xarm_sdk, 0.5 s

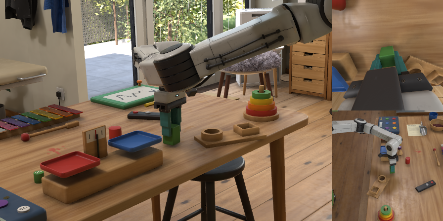R 826 23 47, 0 0 -100, 13 -99 0, 37. Camera -252 1137 549, 67 -69 -27, -72 -69 -4
arm.set_servo_cartesian([825.7, 23.1, 47.3, -179.9, 0.0, 7.6])
arm.set_gripper_position(335)

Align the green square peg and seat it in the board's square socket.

arm.set_servo_cartesian([789.1, -35.7, 97.0, -180.0, -0.2, -3.8])
arm.set_gripper_position(247)
